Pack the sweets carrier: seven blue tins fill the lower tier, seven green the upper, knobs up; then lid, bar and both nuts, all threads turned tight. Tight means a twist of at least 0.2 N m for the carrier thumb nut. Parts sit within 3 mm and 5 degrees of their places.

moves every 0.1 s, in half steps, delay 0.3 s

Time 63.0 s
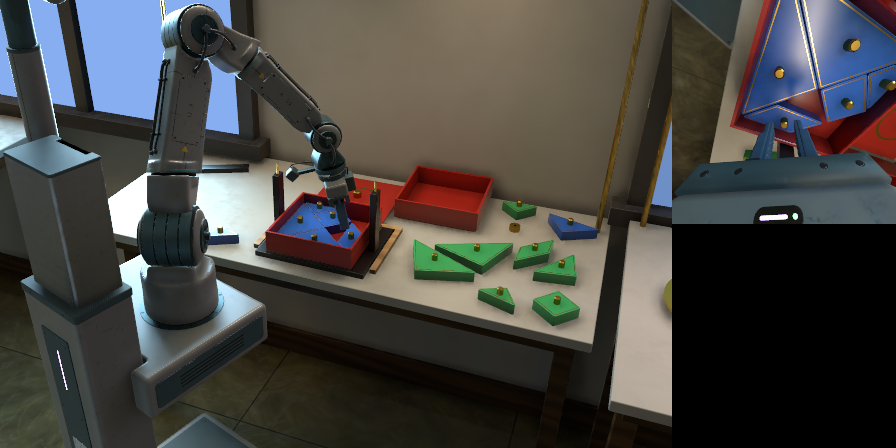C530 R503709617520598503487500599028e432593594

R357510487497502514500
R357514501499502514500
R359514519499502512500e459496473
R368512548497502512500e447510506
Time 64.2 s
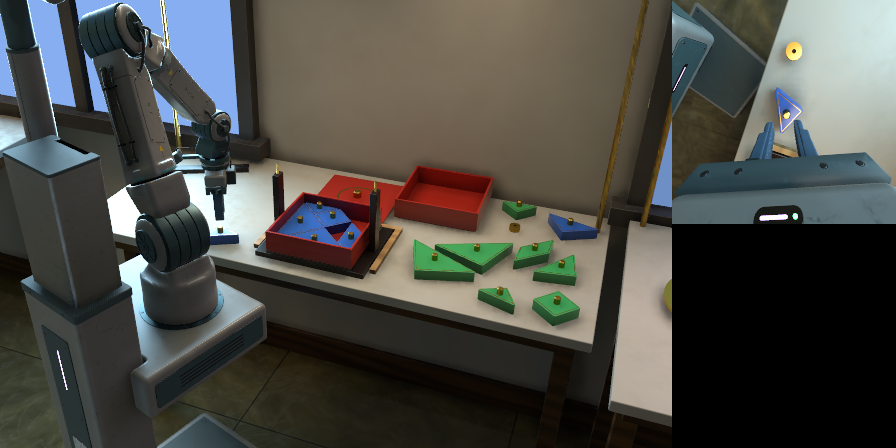C530 R431715634501600500491500600028e399590583

hold
R500514500
R500528498
R500534498
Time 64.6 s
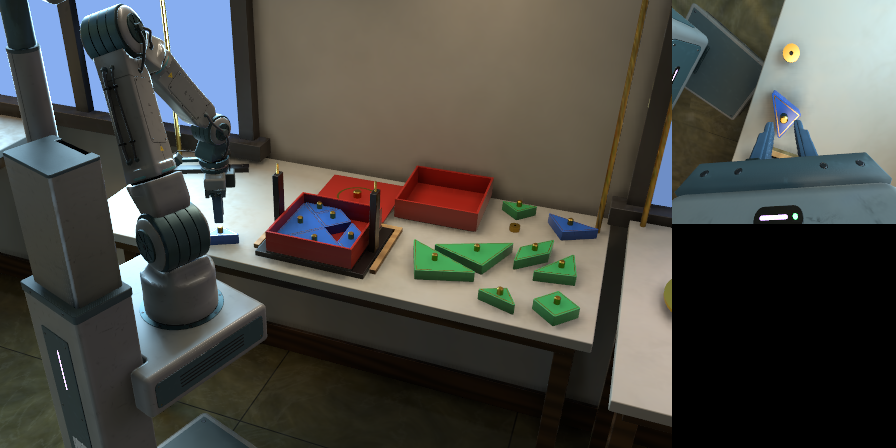C530 R431716634501600500491500600028e398592585

R500532500
R500524500
R502516500
hold
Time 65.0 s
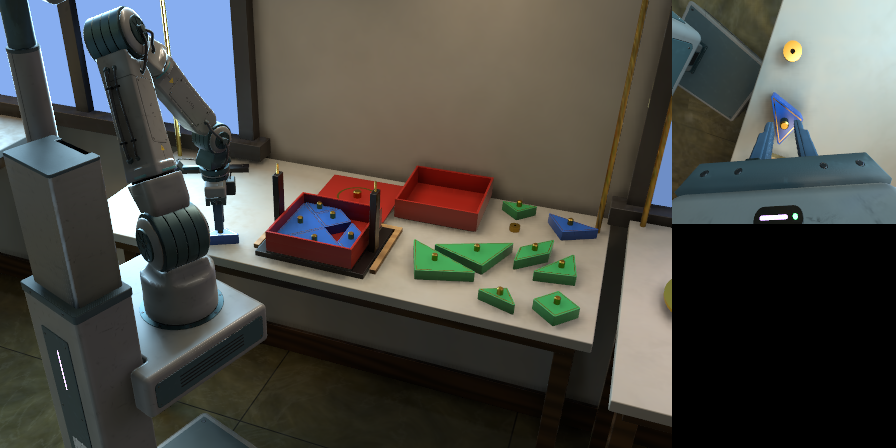C530 R431722634501600500491500600028e398594589

R500502500
hold
hold
R500500500500500500472
